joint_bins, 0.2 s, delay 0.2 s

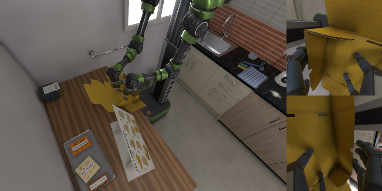R joints -27 24 67 1 -94 -147, 452 30 901, -67 5 -74, -73 8 68, 109, tips 0 -63 146, 12 63 147, -12 63 147. L joints -11 2 98 0 -81 -162, 445 121 884, -38 -13 -92, 92 6 -39, 107, tips 0 60 146, 12 -63 146, -12 -64 146. Torso joints 730. Base. Camera 831 673 1834, -40 -42 -81, -81 57 11

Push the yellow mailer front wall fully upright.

128 128 128 128 128 128 229 128 128 128 128 128 128 128 128 128 128 128 128 129 129 127 230 128 131 127 128 128 128 128 128 128 128 128 128 128
